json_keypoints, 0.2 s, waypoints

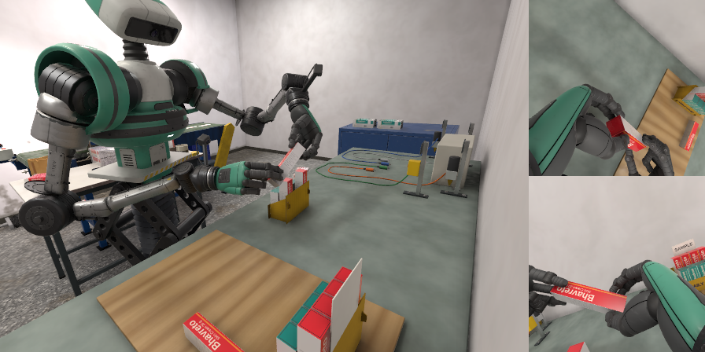R 447 -116 168, 82 50 -27, 57 -70 43, 27, tips 13 26 124, 24 67 125, 7 68 125, -10 43 56, -22 41 51. L 495 -43 218, -27 -82 -51, -72 -18 67, 23, tips 15 -27 124, 24 -65 125, 7 -66 125, -10 -40 62, -21 -40 55. Base. Camera 590 -684 376, -27 90 -33, 96 27 -5
{"right": {"points": [348.5, -176.6, 200.7, 433.3, -99.7, 157.8, 460.3, -132.5, 178.1], "thumb": [12.8, 25.6, 124.1], "index": [23.5, 67.3, 125.1], "middle": [7.0, 67.9, 125.2], "ring": [-10.3, 42.9, 56.1], "little": [-21.8, 41.3, 50.8]}, "left": {"points": [528.0, 54.5, 279.2, 480.0, -47.5, 232.7, 511.0, -39.5, 203.5], "thumb": [15.3, -27.2, 124.4], "index": [23.8, -65.4, 125.3], "middle": [6.6, -65.7, 125.3], "ring": [-9.7, -40.2, 62.0], "little": [-20.9, -40.4, 55.5]}, "base": [0.0, 0.0, 0.000]}

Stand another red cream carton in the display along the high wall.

{"right": {"points": [342.1, -180.6, 203.0, 425.5, -101.9, 159.0, 455.3, -138.3, 181.5], "thumb": [12.8, 21.6, 124.1], "index": [23.5, 71.8, 125.1], "middle": [7.0, 71.9, 125.2], "ring": [-10.6, 42.3, 55.8], "little": [-21.4, 41.3, 50.7]}, "left": {"points": [527.9, 54.6, 279.4, 485.3, -46.0, 227.8, 505.7, -40.8, 208.6], "thumb": [16.2, -37.0, 122.2], "index": [23.0, -59.6, 123.8], "middle": [6.4, -60.6, 123.8], "ring": [-9.7, -40.2, 60.0], "little": [-21.0, -40.3, 53.7]}, "base": [0.0, 0.1, 0.000]}
